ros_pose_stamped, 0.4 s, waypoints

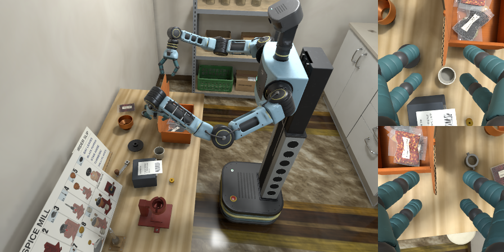R 607 -183 1062, 14 48 -87, 99 -6 12, 46, tips 19 -31 131, 19 31 131, -19 31 131, -19 -32 131. L 604 181 1063, 13 -49 -86, -99 -7 -11, 46, tips 19 31 131, 19 -31 131, -19 -31 131, -19 31 131. Base. Camera 375 1048 1862, 6 -71 -70, -100 -9 0
right_pose: {position: {x: 0.6074, y: -0.1826, z: 1.0620}, orientation: {x: -0.694, y: -0.673, z: -0.223, w: 0.128}}
right_gripper: {position: 0.0456}
right_thumb: {thumb_x: 0.0186, thumb_y: -0.0306, thumb_z: 0.1311}
right_index: {index_x: 0.0186, index_y: 0.0312, index_z: 0.1313}
right_middle: {middle_x: -0.0186, middle_y: 0.0312, middle_z: 0.1311}
right_ring: {ring_x: -0.0186, ring_y: -0.0315, ring_z: 0.1310}
left_pose: {position: {x: 0.6039, y: 0.1815, z: 1.0635}, orientation: {x: 0.697, y: -0.667, z: 0.225, w: 0.137}}
left_gripper: {position: 0.0463}
left_thumb: {thumb_x: 0.0186, thumb_y: 0.0314, thumb_z: 0.1311}
left_index: {index_x: 0.0186, index_y: -0.0312, index_z: 0.1309}
left_middle: {middle_x: -0.0186, middle_y: -0.0310, middle_z: 0.1309}
left_ring: {ring_x: -0.0186, ring_y: 0.0312, ring_z: 0.1312}
base: {forward: 0.0000, left: 0.0000, turn_left: 0.000}

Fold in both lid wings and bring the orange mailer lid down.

right_pose: {position: {x: 0.6074, y: -0.1825, z: 1.0620}, orientation: {x: -0.694, y: -0.673, z: -0.223, w: 0.129}}
right_gripper: {position: 0.0455}
right_thumb: {thumb_x: 0.0186, thumb_y: -0.0306, thumb_z: 0.1309}
right_index: {index_x: 0.0186, index_y: 0.0305, index_z: 0.1312}
right_ring: {ring_x: -0.0186, ring_y: -0.0316, ring_z: 0.1310}
left_pose: {position: {x: 0.6065, y: 0.1818, z: 1.0618}, orientation: {x: 0.696, y: -0.669, z: 0.224, w: 0.132}}
left_index: {index_x: 0.0186, index_y: -0.0313, index_z: 0.1308}
left_middle: {middle_x: -0.0186, middle_y: -0.0310, middle_z: 0.1308}
left_ring: {ring_x: -0.0186, ring_y: 0.0320, ring_z: 0.1310}
base: {forward: 0.0001, left: -0.0001, turn_left: -0.001}
